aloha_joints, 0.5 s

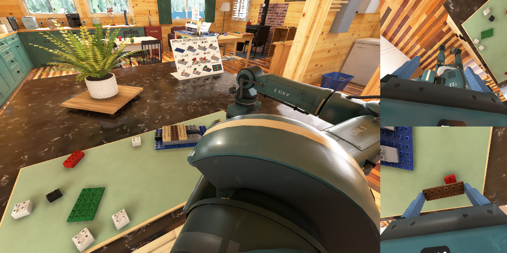R joints 95 131 -91 109 -93 93 10, 128 -610 79, -1 0 -100, -53 -84 1, 95. L joints 163 29 -114 82 -31 115 -128, 312 164 487, 0 0 -100, 0 -100 0, 110. Torso joints 434. Base. Head -64 35. Camera 68 -79 459, 36 -73 -57, -90 -44 0
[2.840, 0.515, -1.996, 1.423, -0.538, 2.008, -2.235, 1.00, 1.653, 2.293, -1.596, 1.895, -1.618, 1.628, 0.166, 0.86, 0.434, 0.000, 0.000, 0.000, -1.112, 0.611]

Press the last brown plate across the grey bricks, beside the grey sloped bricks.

[2.839, 0.521, -1.997, 1.438, -0.540, 1.999, -2.231, 1.00, 1.668, 1.978, -1.640, 1.793, -1.604, 1.601, -0.275, 0.77, 0.436, 0.000, 0.000, 0.000, -1.111, 0.611]
